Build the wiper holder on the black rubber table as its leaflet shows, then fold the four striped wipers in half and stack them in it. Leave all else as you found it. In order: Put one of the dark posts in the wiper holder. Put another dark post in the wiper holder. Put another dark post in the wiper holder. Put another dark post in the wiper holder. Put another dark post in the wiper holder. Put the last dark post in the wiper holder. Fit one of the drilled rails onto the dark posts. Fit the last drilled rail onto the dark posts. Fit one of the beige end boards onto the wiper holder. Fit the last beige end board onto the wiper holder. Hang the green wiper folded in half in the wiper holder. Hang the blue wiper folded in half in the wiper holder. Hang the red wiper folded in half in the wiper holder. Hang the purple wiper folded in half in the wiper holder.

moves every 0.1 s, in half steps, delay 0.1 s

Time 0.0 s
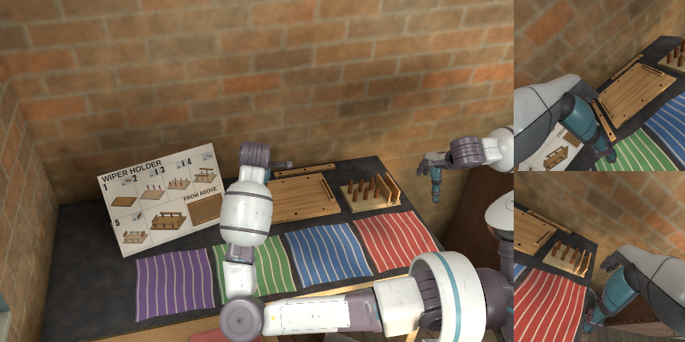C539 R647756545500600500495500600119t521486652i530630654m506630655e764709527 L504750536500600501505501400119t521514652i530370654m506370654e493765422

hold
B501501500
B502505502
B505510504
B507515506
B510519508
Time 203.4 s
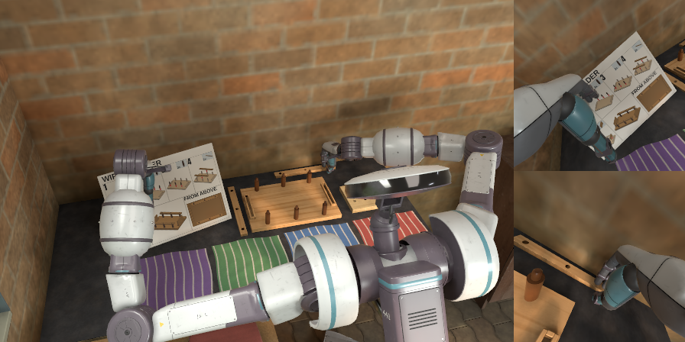C539 R575805631495599515477484596017t521539653i530577655m506576655e693734562 L412750529500600501522501403119t521514652i530370654m506370654e422765414

R502508500497500505500
R502508499497500503500
R505508497i499500500m499500500
R510508494
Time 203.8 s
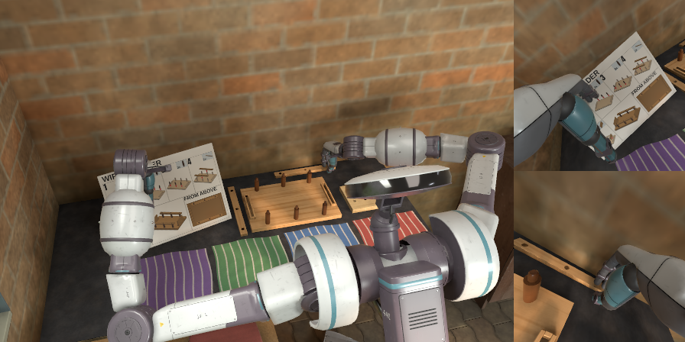C539 R575805631492599514478484596016t521539653i530576655m506577655e695735561 L412750529500600501522501403119t521514652i530370654m506370654e422765414

R512508493
R514508493
R516508493
R515508495
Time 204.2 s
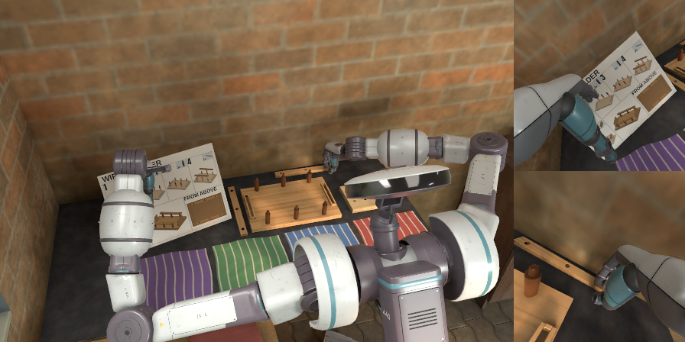C539 R577805630491599514478484596017t521539653i529576655m506577655e697735560 L412750529500600501522501403119t521514652i530370654m506370654e422765414

R513506495
R509506496
Rm500498499
Ri501500500
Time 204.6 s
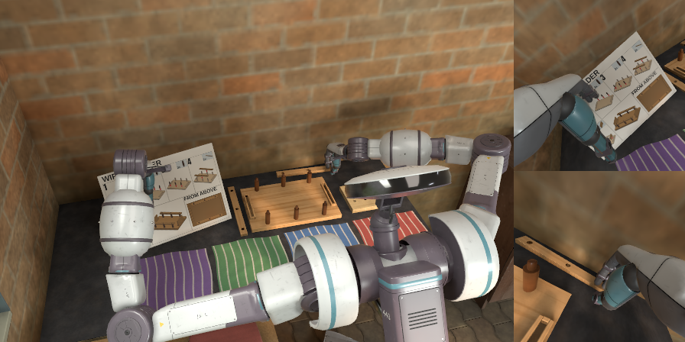C539 R579805629491599514478484596017t521539653i530576655m506577655e699735559 L412750529500600501522501403119t521514652i530370654m506370654e422765414

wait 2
R506506499m500497499
R509508496
R514508493
R517508490
R519508488i500499499m500497498
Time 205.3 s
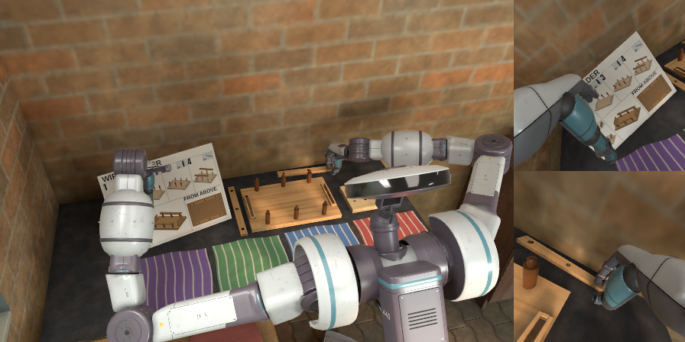C539 R580805629491599514478484596017t521539653i530577655m506577655e700736559 L412750529500600501522501403119t521514652i530370654m506370654e422765414

R522508485m500496498
R524506485i499499499
R526506484
R526506484
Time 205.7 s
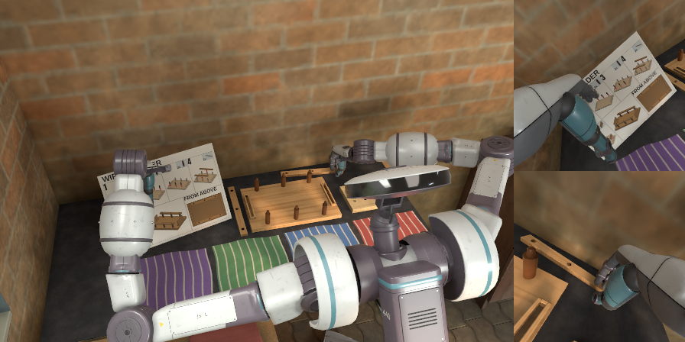C539 R584806626491599514478484596016t521539653i530576654m506576654e704736556 L412750529500600501522501403119t521514652i530370654m506370654e422765414

R528506484
R530506486i500500501
R529506488m500498500
R530508493
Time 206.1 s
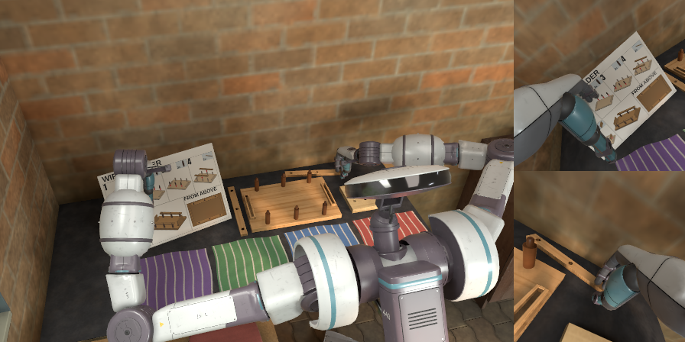C539 R589805623491599514478484596016t521539653i530576654m506576654e709736553 L412750529500600501522501403119t521514652i530370654m506370654e422765414

R530508495m500498500
R531508497i500499500m500499499
R531508499
R529508500
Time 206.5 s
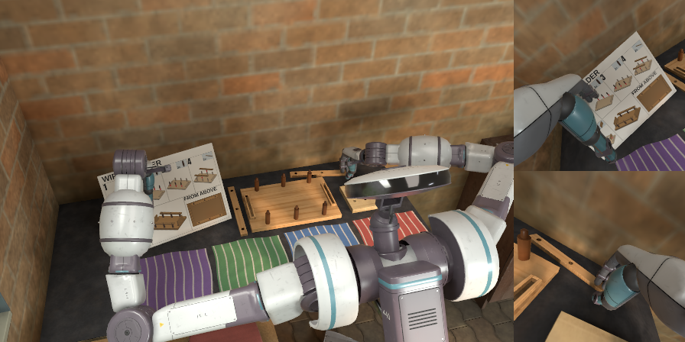C539 R594805622491599514478484596016t521539653i530576655m506575654e714737550 L412750529500600501522501403119t521514652i530370654m506370654e422765414

R526508502
R524508503
R522508503
R516508504
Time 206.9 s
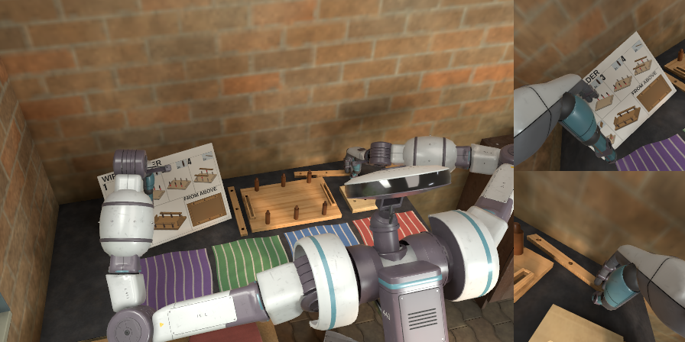C539 R599805622491599514478484596016t521539653i530576655m506575654e717737547 L412750529500600501522501403119t521514652i530370654m506370654e422765414

R510508502m500500501
Ri501501500
Rm500501501
Rm500501500
R504506501t500499500i500502501m500502500
R502500500t500496500i500506501m500506500
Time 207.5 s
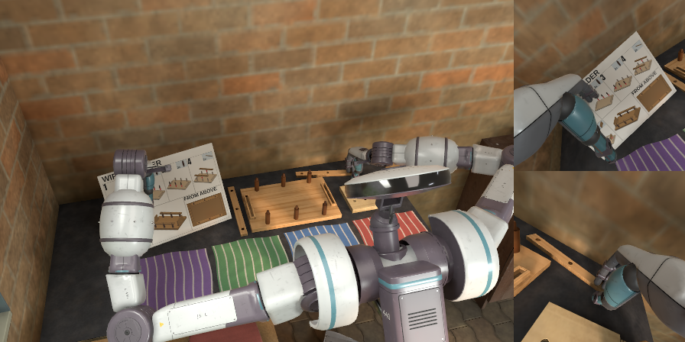C539 R600805622491599514478484596016t521539653i530576654m506575654e718737546 L412750529500600501522501403119t521514652i530370654m506370654e422765414

R500494500t500492500i500511500m500511500
R498482501t500491500i500514500m499513500
R491474502i499507500m500507500
R479476503499504498500i499501500m500501500
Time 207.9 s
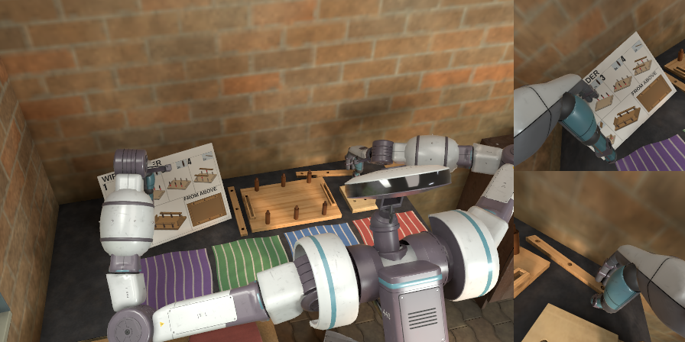C539 R600803622491599514478485596036t521532654i530588655m506587655e718737546 L412750529500600501522501403119t521514652i530370654m506370654e422765414

R466488506495508497500e462484530
R457496509493510496500e450484538
R453500510493510494500e443486540
R453500510493510494500
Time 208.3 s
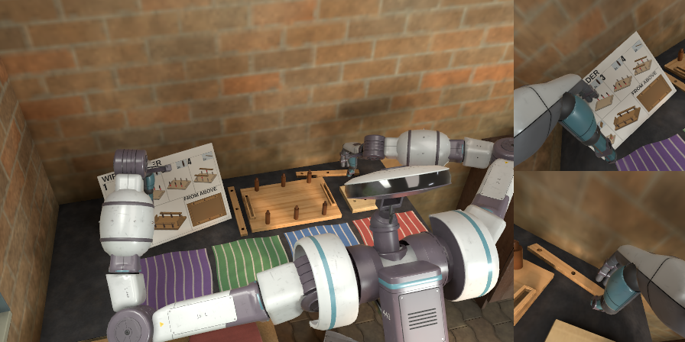C539 R593801623494599510483489598037t521530653i529587655m506587654e712734551 L412750529500600501522501403119t521514652i530370654m506370654e422765414

R452498512493510494500
R453500510493510496500
R453500510493510496500
R455504510493510496500e442492530
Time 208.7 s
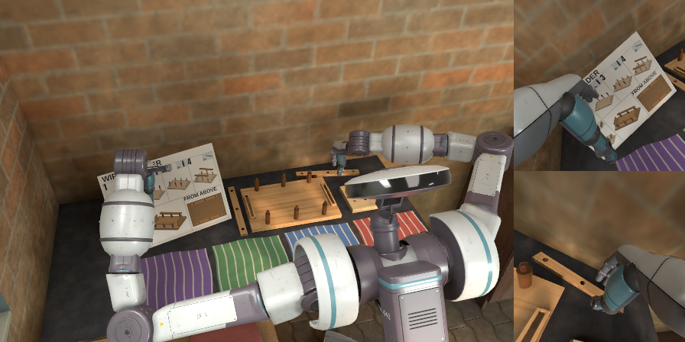C539 R584801625498600505490494599037t521530653i529587655m506587654e700733559 L412750529500600501522501403119t521514652i530370654m506370654e422765414

R459508509495508495500e445490526
R469516503
R480524499500502498500
R490524498
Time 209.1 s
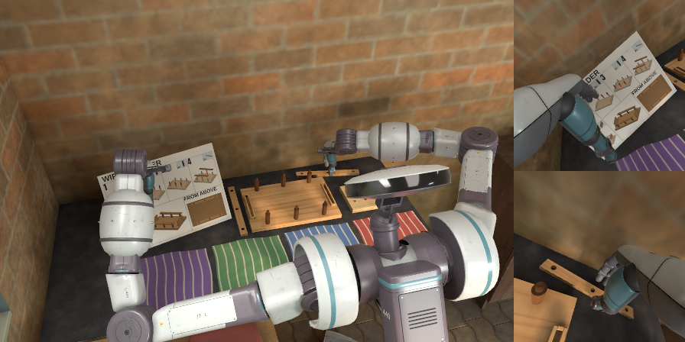C539 R576804626501600502494498600037t521530653i529587655m506587654e688733564 L412750529500600501522501403119t521514652i530370654m506370654e422765414

R494518499
R496510499
hold
hold
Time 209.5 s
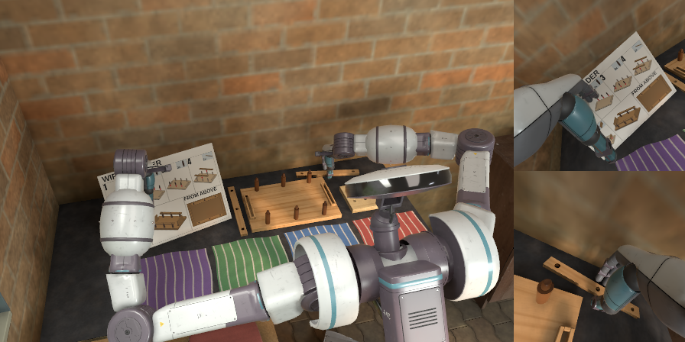C539 R575806626501600503494498600037t521530653i529587655m506587654e687734565 L412750529500600501522501403119t521514652i530370654m506370654e422765414

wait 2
R500504500
R500506500
R500508500
R500506500
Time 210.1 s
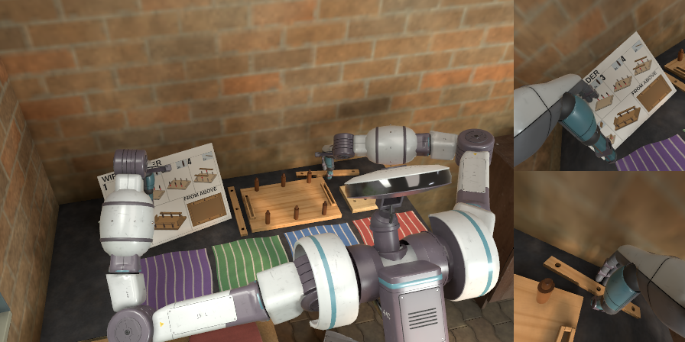C539 R575807626501600503494497600037t521530653i529587655m506587654e687734565 L412750529500600501522501403119t521514652i530370654m506370654e422765414

R500500500
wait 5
Rt500502500i500498500m500499500
Rt500506500i500495500m500495500
Ri500494500
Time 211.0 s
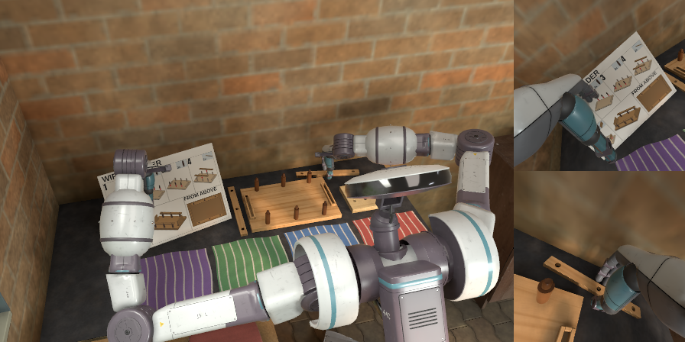C539 R575807626501600503494497600035t521530653i529586655m506586654e687735565 L412750529500600501522501403119t521514652i530370654m506370654e422765414

Rt500506500i500494500m500495500
Rt500505500i500494500m500495500
Rt500505500i500494500m500495500
Rt500501500i500499500m500495500
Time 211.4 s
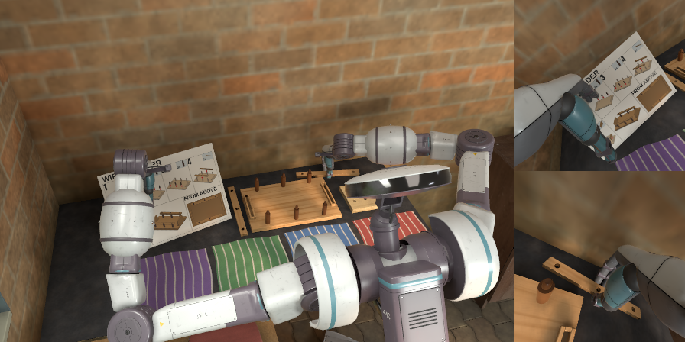C539 R575807626501600503494497600024t521536654i529580655m506580655e687735565 L412750529500600501522501403119t521514652i530370654m506370654e422765414

R500502500t501506498i500496498m500499499
Rt501513496i500492497m500498498
R500504500t502519494i500489496m500496497
Ri500489497
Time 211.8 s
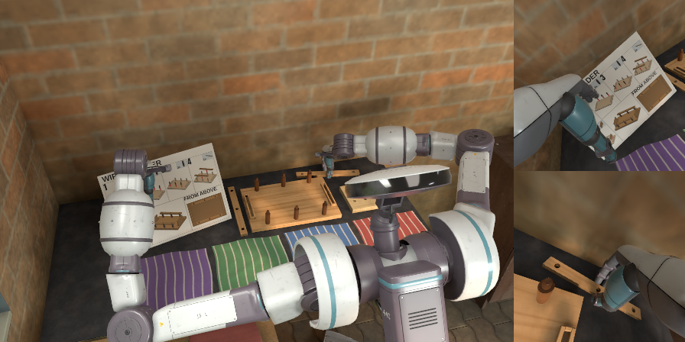C539 R575807626501600503494497600022t521537653i529578654m506579654e687735565 L412750529500600501522501403119t521514652i530370654m506370654e422765414

hold
Rt502516496
R502504500
hold
hold
R500504500
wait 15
R500500500
R500496500
R500492500
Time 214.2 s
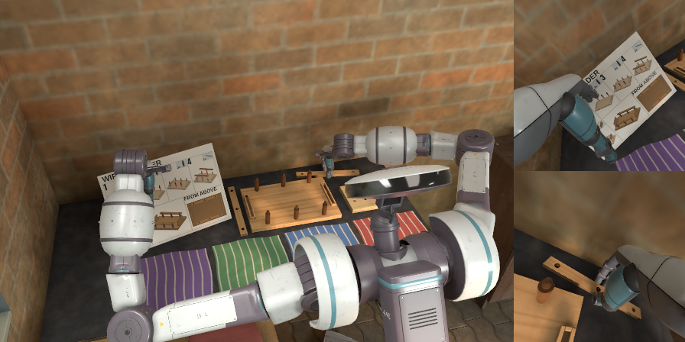C539 R575807626501600503494497600021t521538653i530578655m506579654e687735565 L412750529500600501522501403119t521514652i530370654m506370654e422765414

R500488500
R500484500
R500480500
R500476500
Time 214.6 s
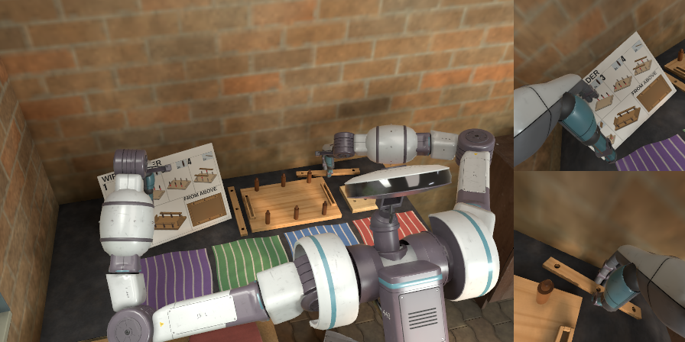C539 R575805626501600503494497600021t521538653i530578655m506579654e687734565 L412750529500600501522501403119t521514652i530370654m506370654e422765414

R500476500
R500474500t501516496
R500474500
R500482500e502488499
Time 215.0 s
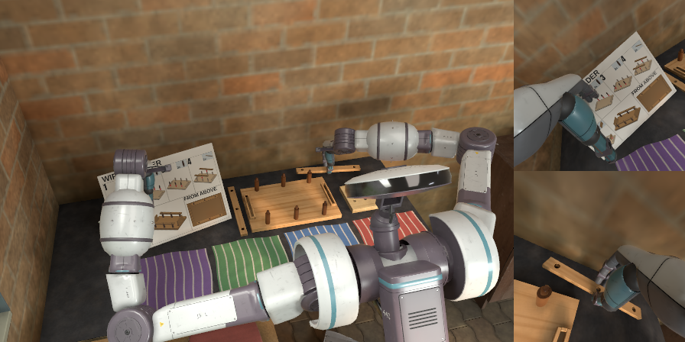C539 R575800626501600503494497600021t521538653i530578655m506579654e688732564 L412750529500600501522501403119t521514652i530370654m506370654e422765414

R500492500e502490499
Re500496500
hold
hold
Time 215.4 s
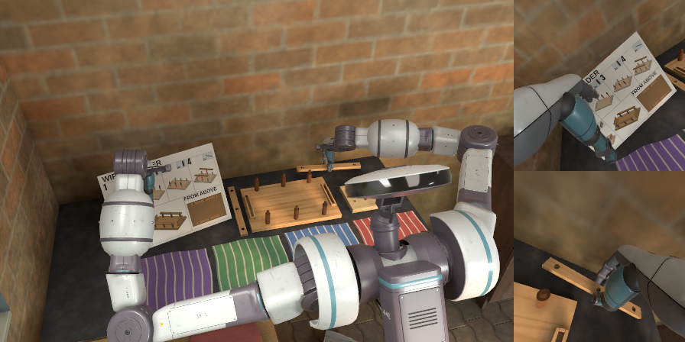C539 R575798626501600503494497600021t521538653i530578655m506579654e688731564 L412750529500600501522501403119t521514652i530370654m506370654e422765414

hold
R500492500
R498482500
R498466500
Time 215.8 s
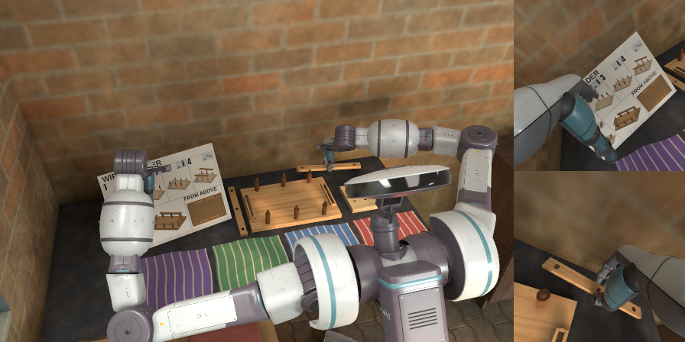C539 R575798626501600503494497600021t521537653i530578655m506579654e688731564 L412750529500600501522501403119t521514652i530370654m506370654e422765414

R496456499e496476499
R496446499e499470498
R492442498e494468499
R479452491500498500500
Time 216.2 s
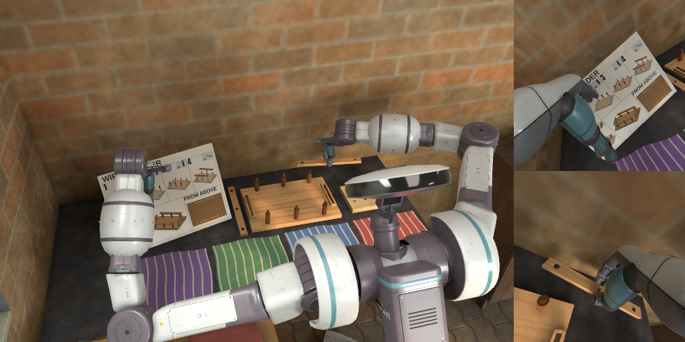C539 R574789626501600503494497600021t521537653i530578655m506579654e688726564 L412750529500600501522501403119t521514652i530370654m506370654e422765414

R464464486500494502500
R454482479498492500500
R448486478500490500500
R444490475500490500500e464492512
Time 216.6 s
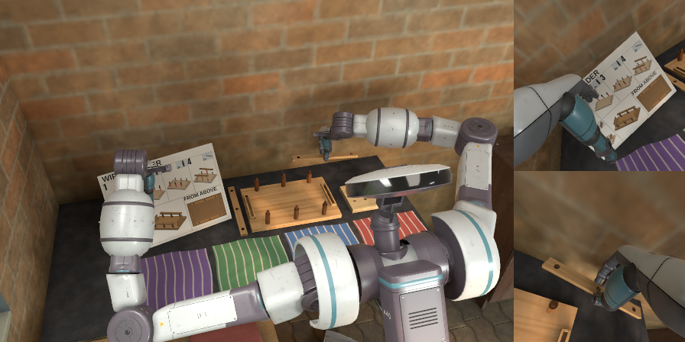C539 R568782623500600502491498600021t521537653i530578655m506579654e684723565 L412750529500600501522501403119t521514652i530370654m506370654e422765414

R443490472500490502500e467492511
R443490472500490502500e465490510
R442490474500488502500e465494510
R445496473e458492511
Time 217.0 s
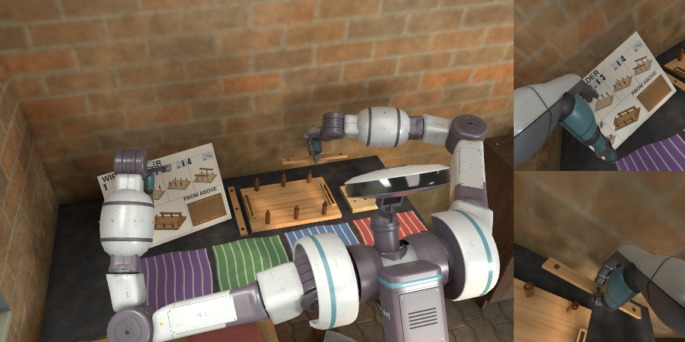C539 R557780618499600502484498599021t521537653i530578655m506579654e677722567 L412750529500600501522501403119t521514652i530370654m506370654e422765414

R445498473500496502500
R443498470
R446504469500498500500
R444502467e446496510
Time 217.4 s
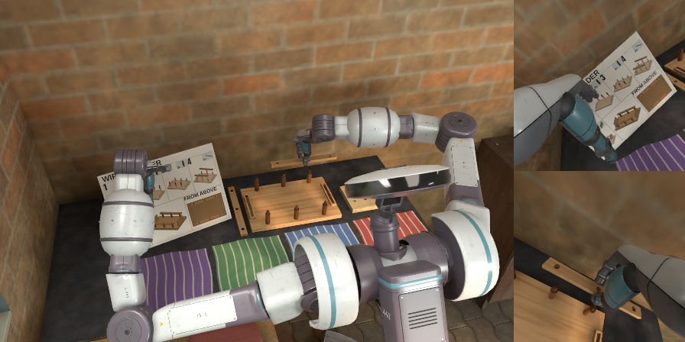C539 R546779612498600502480498598021t521537653i530578655m506579654e668721570 L412750529500600501522501403119t521514652i530370654m506370654e422765414

R444502468e447492508
R444502468e445496508
R447506471e449498507
R456514476
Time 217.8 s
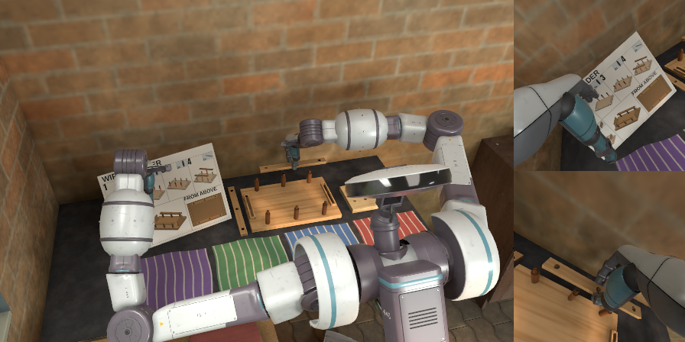C539 R534780606499600502479498598021t521537653i530578655m506579654e657720572 L412750529500600501522501403119t521514652i530370654m506370654e422765414

R469518485
R481522492
R491520496
R497512497
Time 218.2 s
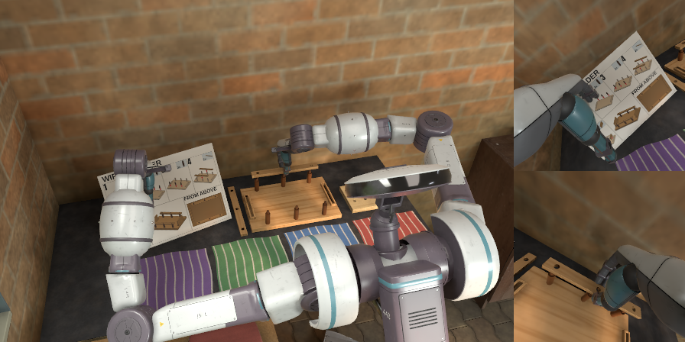C539 R527783602499600502480498598021t521537653i530578655m506579654e650722573 L412750529500600501522501403119t521514652i530370654m506370654e422765414

hold
hold
hold
R498500500
R498502501
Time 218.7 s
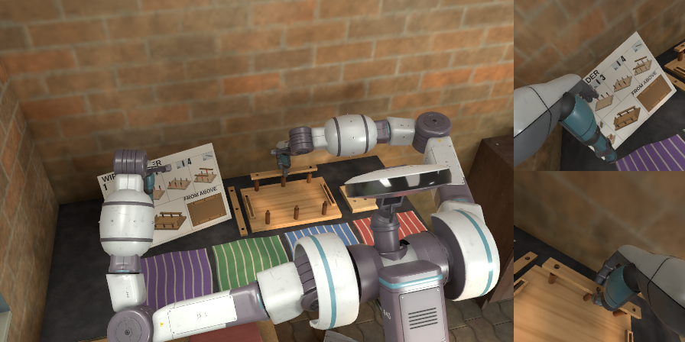C539 R527785602499600502479498598021t521537653i530578655m506579654e650723573 L412750529500600501522501403119t521514652i530370654m506370654e422765414

R498504500
R498504500
R498506500
R500506500
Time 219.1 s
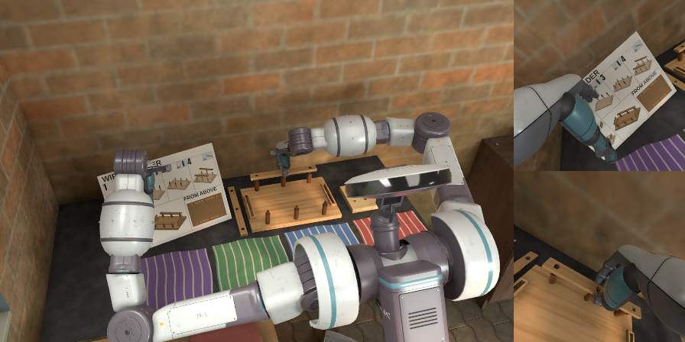C539 R526785602499600502479498598021t521537653i530578655m506579654e649723573 L412750529500600501522501403119t521514652i530370654m506370654e422765414

R500508500
R500508500
R500508500
R500506500
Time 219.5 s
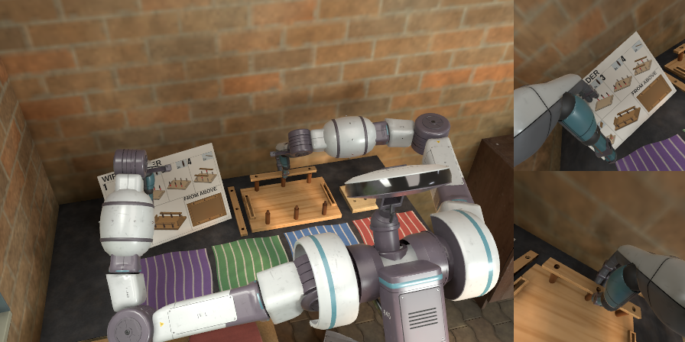C539 R526787602499600502479498598021t521537653i530578655m506579654e649724573 L412750529500600501522501403119t521514652i530370654m506370654e422765414

R500506500
R500506500t501517495m500496499
R500508500
R500508500
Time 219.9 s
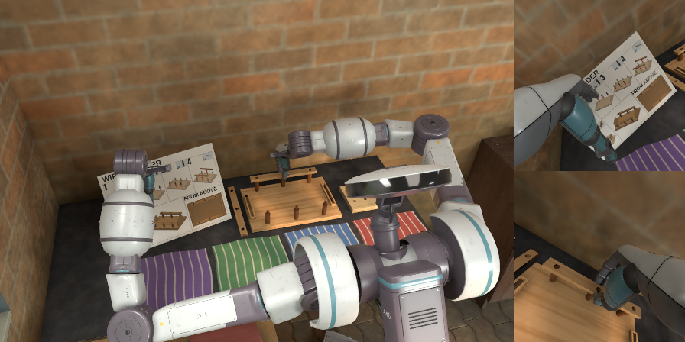C539 R526788602499600502479498598021t521538653i530578655m506579654e649725573 L412750529500600501522501403119t521514652i530370654m506370654e422765414

R500508500
R500506500
Re500498500
R500500500
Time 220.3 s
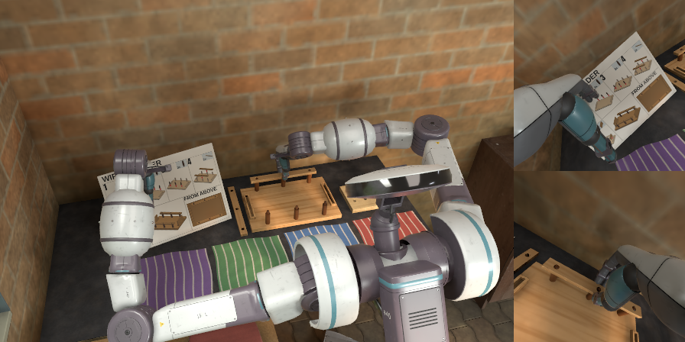C539 R526789602498600502480498598021t521538653i530578655m506580654e649726573 L412750529500600501522501403119t521514652i530370654m506370654e422765414

hold
hold
hold
hold
hold
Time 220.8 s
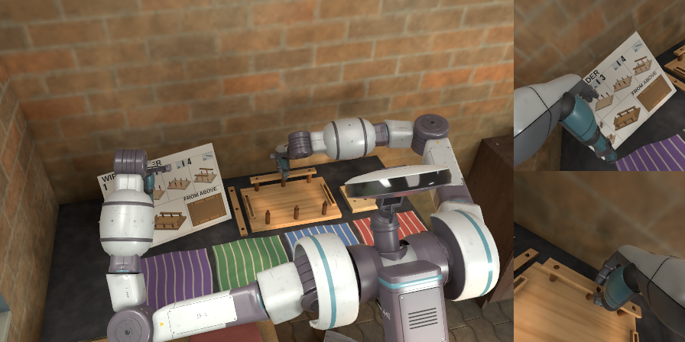C539 R526789602499600502479498598021t521538653i530578655m506580654e649725573 L412750529500600501522501403119t521514652i530370654m506370654e422765414

R500502500
R500506500
R500508500
R500510500
hold
hold
R500510500t503516495i500488496
hold
R500512500
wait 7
Rt502510497i499493498m500497499
R500510500t500502500i500499500m500499500
R500508500t500499500i500501500m500501500
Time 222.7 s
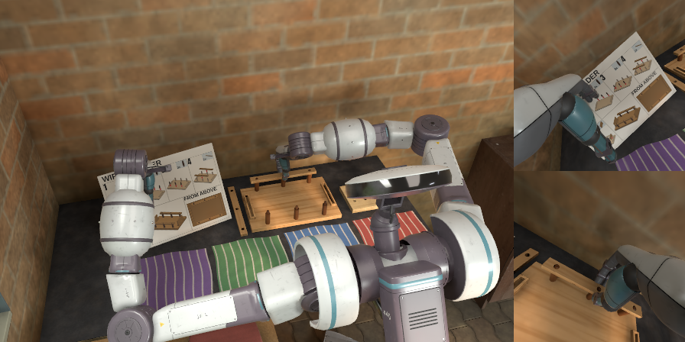C539 R526790602498600502480497598021t521538653i530578654m506580654e649726573 L412750529500600501522501403119t521514652i530370654m506370654e422765414

hold
Rt500499500i500501500m500501500
Ri500501500m500501500
Rt500496500i500504500m500505500
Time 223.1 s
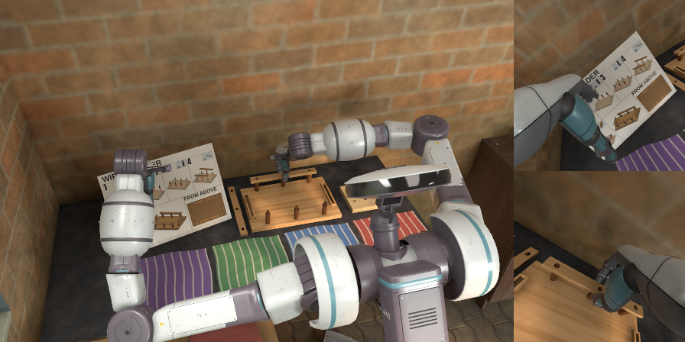C539 R526791602499600502479498598025t520535653i530580655m506581654e649726573 L412750529500600501522501403119t521514652i530370654m506370654e422765414

Rt501493500i500507500m500506500
Rt501494500i500505500
Rt501497500i500503500m500502500
R500492500
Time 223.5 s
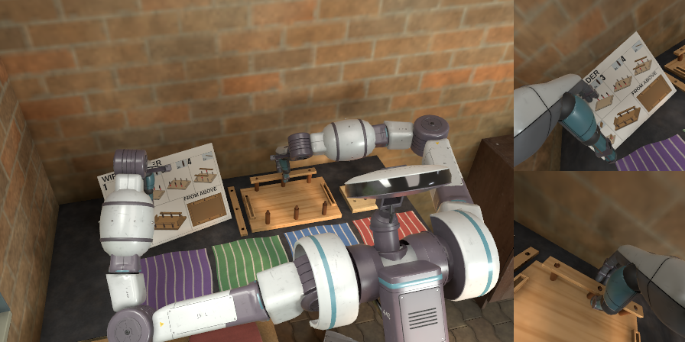C539 R526791602499600502479498598037t521529653i530586655m506587654e649726573 L412750529500600501522501403119t521514652i530370654m506370654e422765414

R500480500
R500464500
R498450500e501470496
R495446495500496500500
